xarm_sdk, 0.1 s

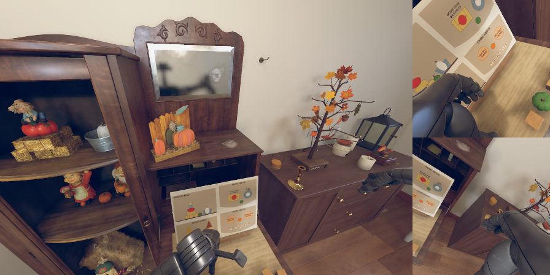R 313 -398 487, 0 0 -100, 99 14 0, 96, tips 15 -12 123, 21 106 124, 4 106 125, -13 107 122, -28 104 102. L 324 -6 184, -13 -9 -99, -98 14 11, 64, tips 15 -7 125, 21 -86 125, 4 -86 125, -12 -87 122, -28 -89 109. Base. Camera 82 4 767, 89 6 -45, 7 -100 0
right.set_servo_cartesian([313.0, -398.1, 486.9, -180.0, -0.2, 97.8])
right.set_gripper_position(850)
right.move_thumb(14.9, -12.1, 123.1)
right.move_index(21.1, 105.7, 124.2)
right.move_middle(4.0, 106.3, 125.3)
right.move_ring(-12.5, 106.7, 121.6)
right.move_little(-28.1, 104.4, 102.2)
left.set_servo_cartesian([324.3, -5.6, 184.3, 173.5, -6.1, -97.3])
left.set_gripper_position(563)
left.move_thumb(15.1, -7.5, 124.6)
left.move_index(20.9, -86.1, 125.4)
left.move_middle(4.2, -86.1, 125.3)
left.move_ring(-12.3, -87.3, 121.5)
left.move_little(-27.5, -89.3, 109.0)
base.move(0.0, 0.0, 0.0)

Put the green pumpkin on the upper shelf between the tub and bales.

right.set_servo_cartesian([313.1, -398.5, 486.7, -179.9, -0.2, 97.8])
right.move_thumb(14.9, -12.0, 123.1)
left.set_servo_cartesian([312.3, -55.7, 153.6, 172.4, -6.8, -91.7])
left.set_gripper_position(566)
left.move_thumb(15.2, -6.7, 124.6)
left.move_index(20.9, -86.3, 125.4)
left.move_middle(4.1, -86.3, 125.2)
left.move_ring(-12.4, -87.2, 121.6)
left.move_little(-27.6, -89.1, 109.0)
base.move(-0.1, 0.0, 0.0)
